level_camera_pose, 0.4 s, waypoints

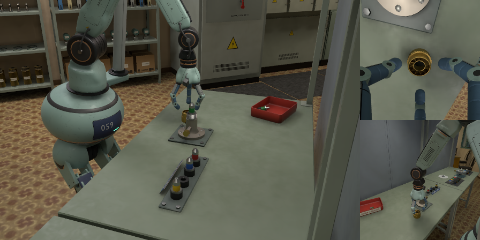R 29 478 1216, 0 100 -1, -81 0 59, 65, tips 0 -40 146, 35 20 146, -35 20 146. Base. Camera 546, 0 41 91, 100 0 0
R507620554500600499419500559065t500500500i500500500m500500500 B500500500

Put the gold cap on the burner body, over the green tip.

R507630554500600499419500559039t500512498i485491497m514491497
